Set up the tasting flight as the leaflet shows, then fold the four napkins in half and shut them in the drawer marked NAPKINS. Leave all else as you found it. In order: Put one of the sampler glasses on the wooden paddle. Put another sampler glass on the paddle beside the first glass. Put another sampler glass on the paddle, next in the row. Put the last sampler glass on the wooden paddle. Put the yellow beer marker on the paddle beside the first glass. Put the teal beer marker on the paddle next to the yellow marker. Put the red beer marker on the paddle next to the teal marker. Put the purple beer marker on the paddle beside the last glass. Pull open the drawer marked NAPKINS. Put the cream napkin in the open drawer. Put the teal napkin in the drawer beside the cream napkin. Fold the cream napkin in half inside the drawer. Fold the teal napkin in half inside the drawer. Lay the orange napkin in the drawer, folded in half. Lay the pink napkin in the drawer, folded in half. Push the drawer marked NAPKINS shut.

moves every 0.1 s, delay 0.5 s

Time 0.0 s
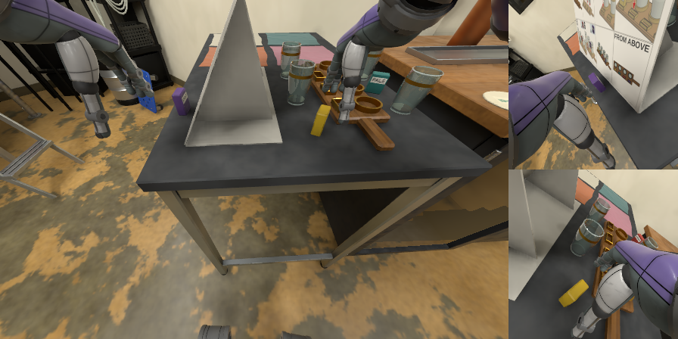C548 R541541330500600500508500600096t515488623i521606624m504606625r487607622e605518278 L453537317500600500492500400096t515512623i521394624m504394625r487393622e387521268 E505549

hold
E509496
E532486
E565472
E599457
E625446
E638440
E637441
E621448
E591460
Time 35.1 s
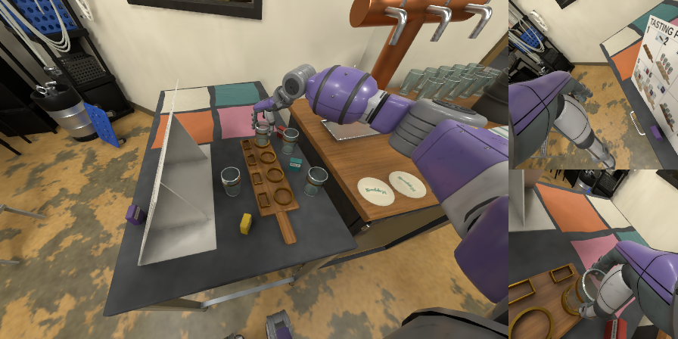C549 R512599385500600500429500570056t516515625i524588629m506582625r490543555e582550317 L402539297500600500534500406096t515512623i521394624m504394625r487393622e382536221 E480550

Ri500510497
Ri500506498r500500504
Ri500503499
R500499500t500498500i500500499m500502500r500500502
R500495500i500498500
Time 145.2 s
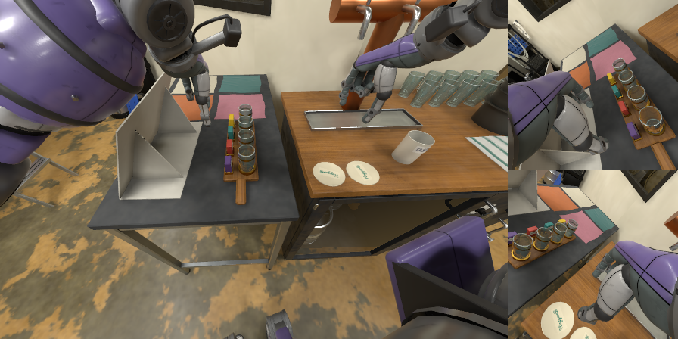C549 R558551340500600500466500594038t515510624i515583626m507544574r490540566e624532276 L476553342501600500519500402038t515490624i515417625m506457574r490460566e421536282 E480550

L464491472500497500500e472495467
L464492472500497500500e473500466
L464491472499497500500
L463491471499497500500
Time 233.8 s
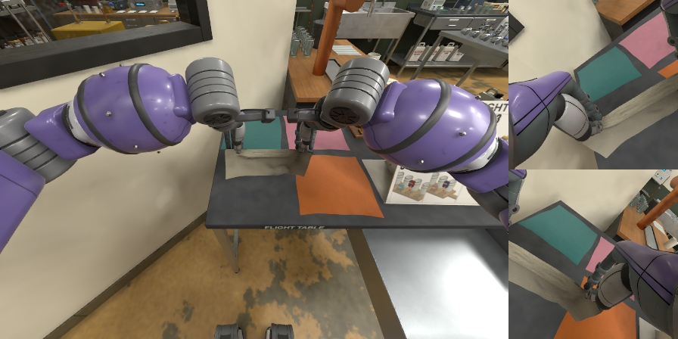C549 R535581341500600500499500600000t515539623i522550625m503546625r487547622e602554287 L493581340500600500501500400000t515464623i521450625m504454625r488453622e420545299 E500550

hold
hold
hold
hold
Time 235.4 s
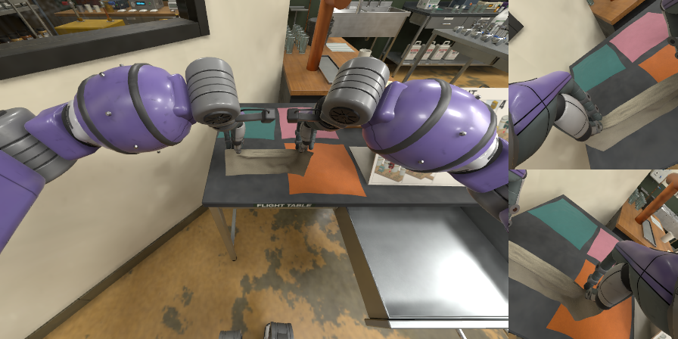C549 R535581341500600500499500600000t515539623i522550625m503546625r487547622e602554287 L493581340500600500501500400000t515464623i521450625m504454625r488453622e420545299 E500550

B454486500
B464489500
B476493499
B488496500
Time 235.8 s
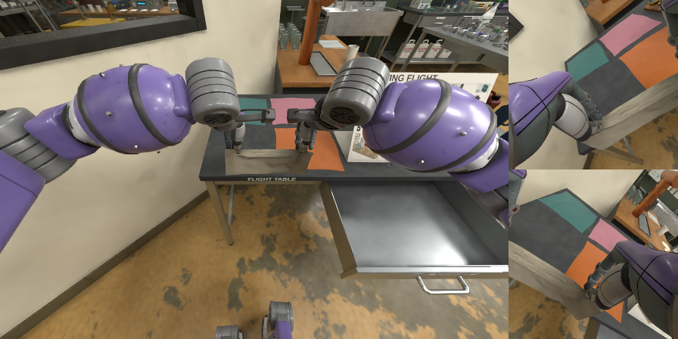C549 R535580341500600500499500600000t515539623i522550625m503546625r487547622e602554287 L493581340500600501501501400000t515464623i521450625m504454625r488453622e420545299 E500550

B497498500
B501496500
B500493500
B499489500
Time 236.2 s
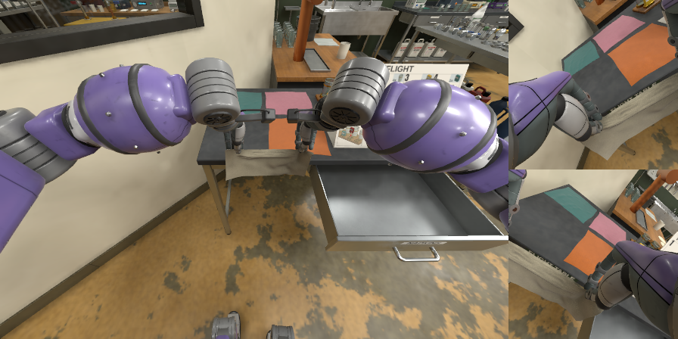C549 R535580341500600500499500600000t515539623i522550625m503546625r487547622e602554289 L493580341500600501501501400000t515464623i521450625m504454625r488453622e419545301 E500550

B498485500
B498481500
B498478500
L501500500 B498475500
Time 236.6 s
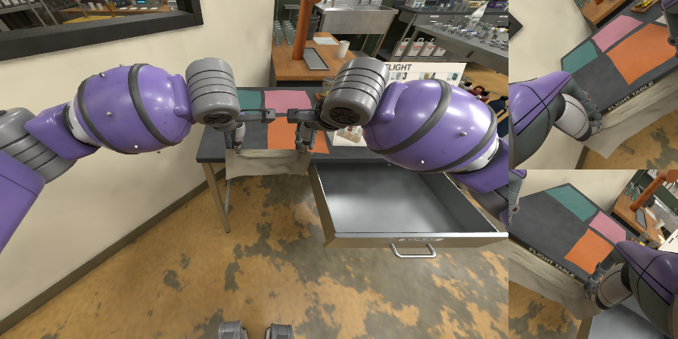C549 R535581340500600500499500600000t515539623i522550625m503546625r487547622e603554286 L493581340500600500501500400000t515464623i521450625m504454625r488453622e420545298 E500550

B498472500
B498470500
B498467500
B498465500
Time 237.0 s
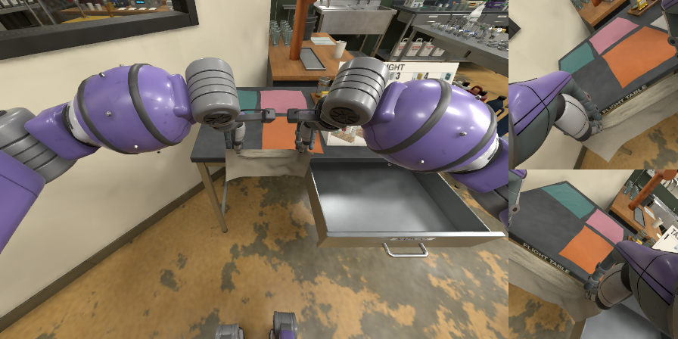C549 R535581341500600500499500600000t515539623i522550625m503546625r487547622e601554287 L493581340500600500501500400000t515464623i521450625m504454625r488453622e419545299 E500550

B497463500
B497462499
B497461499
B498460500
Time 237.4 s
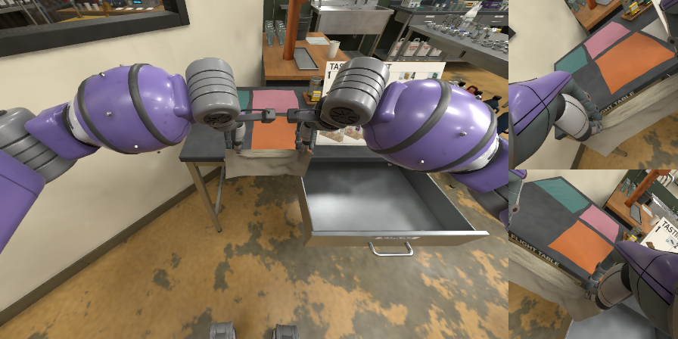C549 R535581341500600500499500600000t515539623i522550625m503546625r487547622e601554287 L493581340500600500501500400000t515464623i521450625m504454625r488453622e418545299 E500550

B498460500
B497459500
B497459500
B497459500
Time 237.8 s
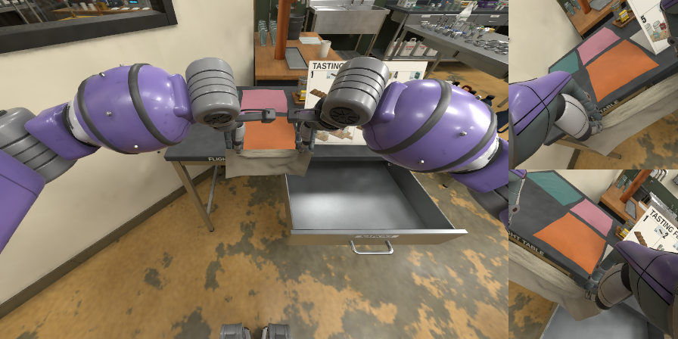C549 R535581341500600500499500600000t515539623i522550625m503546625r487547622e603554287 L493581340500600500501500400000t515464623i521450625m504454625r488453622e420545299 E500550

B497461500
B497463500
B498464500
B498466500
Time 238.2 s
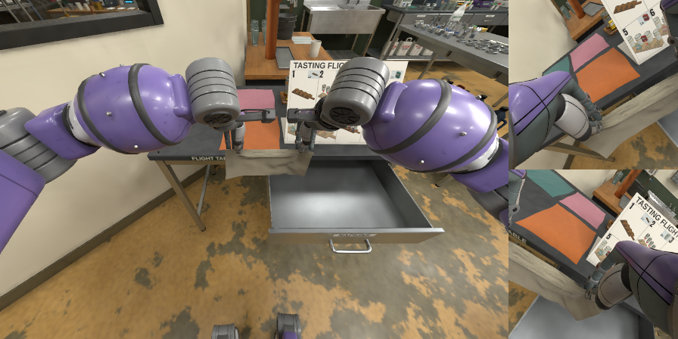C549 R535581341500600500499500600000t515539623i522550625m503546625r487547622e602554287 L493581340500600500501500400000t515464623i521450625m504454625r488453622e420545299 E500550

B498467500
B498470500
B498474499
B498476500
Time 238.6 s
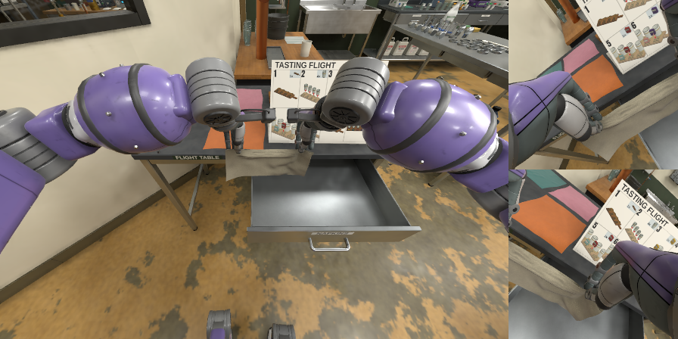C549 R535581341500600500499500600000t515539623i522550625m503546625r487547622e602554287 L493581340500600500501500400000t515464623i521450625m504454625r488453622e420545299 E500550

B499479500
B499482500
B499487500
B499490500
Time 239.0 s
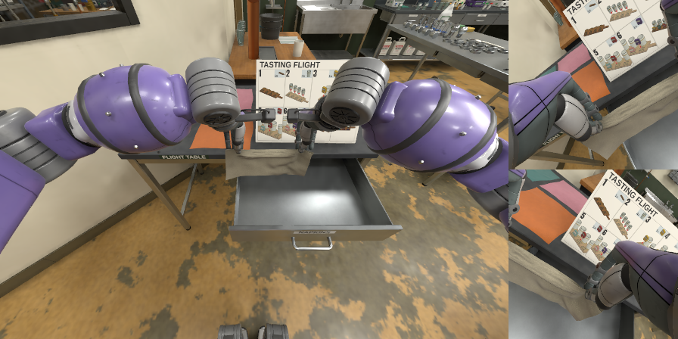C549 R535581341500600500499500600000t515539623i522550625m503546625r487547622e602554287 L493581340500600500501500400000t515464623i521450625m504454625r488453622e419545299 E500550

B500494500
hold
hold
hold
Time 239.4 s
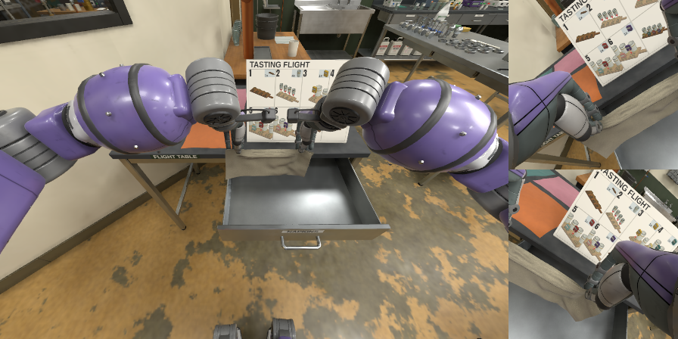C549 R535581341500600500499500600000t515539623i522550625m503546625r487547622e601554287 L493581340500600500501500400000t515464623i521450625m504454625r488453622e418545299 E500550

hold
hold
hold
hold
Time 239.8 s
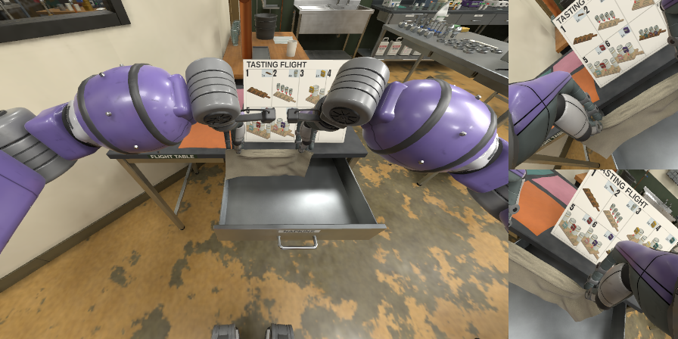C549 R535581341500600500499500600000t515539623i522550625m503546625r487547622e602554287 L493581340500600500501500400000t515464623i521450625m504454625r488453622e419545299 E500550

hold
hold
hold
hold
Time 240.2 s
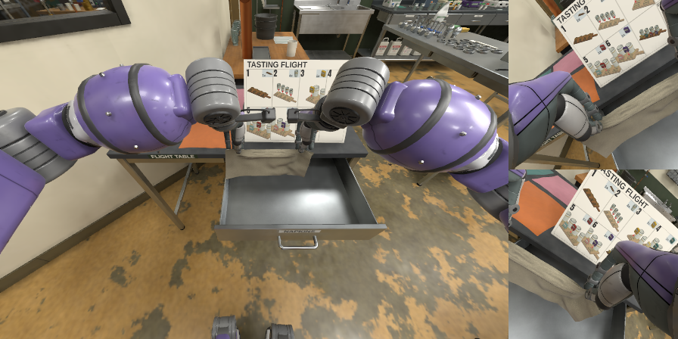C549 R535581341500600500499500600000t515539623i522550625m503546625r487547622e602554287 L493581340500600500501500400000t515464623i521450625m504454625r488453622e420545299 E500550

hold
hold
hold
hold
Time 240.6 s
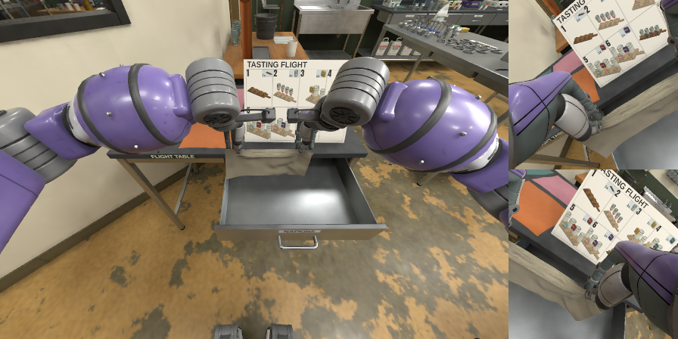C549 R535581341500600500499500600000t515539623i522550625m503546625r487547622e602554287 L493581340500600500501500400000t515464623i521450625m504454625r488453622e420545299 E500550

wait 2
R500506495 L500506495
R500512490 L500512490
R501520484 L501520484
R501525480 L501525480
R501529478 L501528478
R501528478 L501528478
R501528478 L501528478
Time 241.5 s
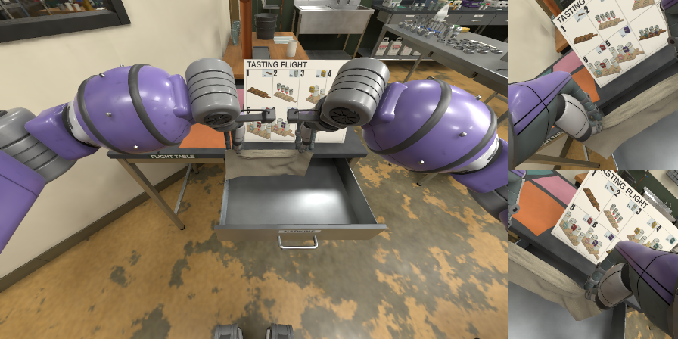C549 R535581340500600500499500600000t515539623i522550625m503546625r487547622e603554286 L493581340500600500501500400000t515464623i521450625m504454625r488453622e420545299 E500550

R501529477 L500529477e499515494
R501529477 L500529477e499514494
R501528479 L501528479499499500500e500515494
R500525485 L501525485
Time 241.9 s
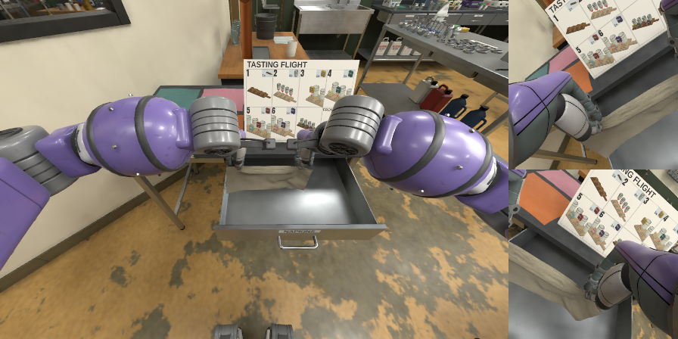C549 R536592331500600500499500600000t515539623i522550625m503546625r487547622e606560280 L493592331500600500501500400000t515464623i521450625m504454625r488453622e418553296 E500550

R500524491 L501525491
R500523497 L500523497
R500522500e500504496 L500521500
R500521501 L500520502
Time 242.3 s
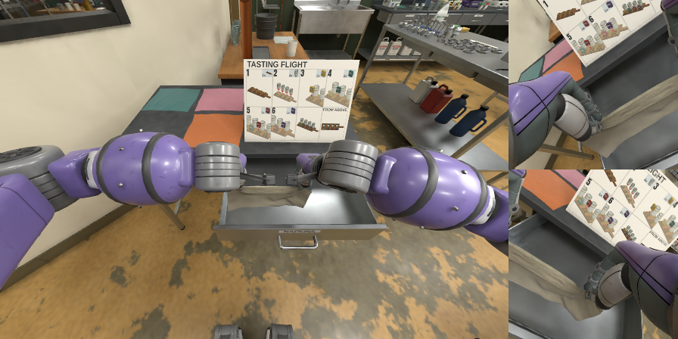C549 R536603323500600500499500600000t515539623i522550625m503546625r487547622e608564275 L493603322500600500500500400000t515464623i521450625m504454625r488453622e418558294 E500550

R501518504499500500500 L500518504
R500516508498500500500 L500517508498500500500
R500513513497500500500 L500514512497500500500
R500513515497500500500 L500513515497500500500e502498503
